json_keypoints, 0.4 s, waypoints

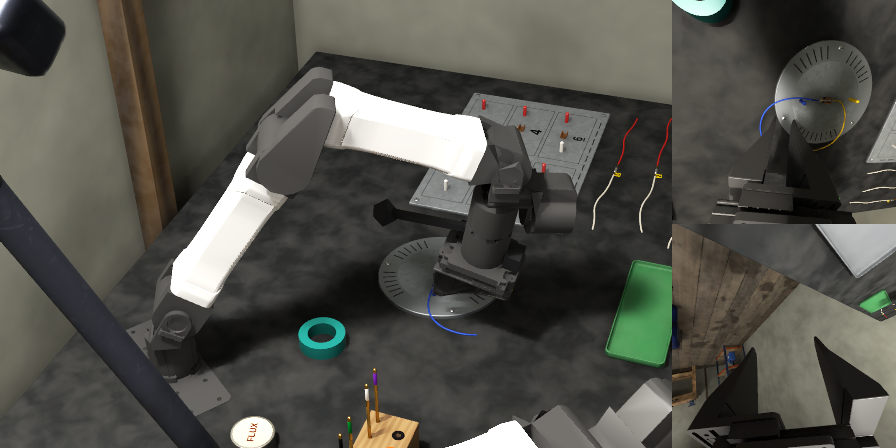R 300 -307 123, 70 4 -72, 11 98 16, 75. L 400 175 61, 2 24 -97, 83 54 15, 20. Camera -276 -746 1017, 39 70 -60, 85 -53 -5
{"right": {"points": [216.3, -312.5, 209.3, 294.7, -354.1, 115.6, 304.8, -260.9, 130.8]}, "left": {"points": [397.3, 146.7, 177.5, 416.2, 185.7, 63.8, 383.0, 164.2, 57.9]}}

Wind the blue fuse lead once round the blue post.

{"right": {"points": [216.3, -312.5, 209.3, 294.7, -354.0, 115.5, 304.8, -260.8, 130.8]}, "left": {"points": [382.6, 122.0, 156.1, 400.4, 162.3, 42.7, 360.8, 158.0, 42.0]}}
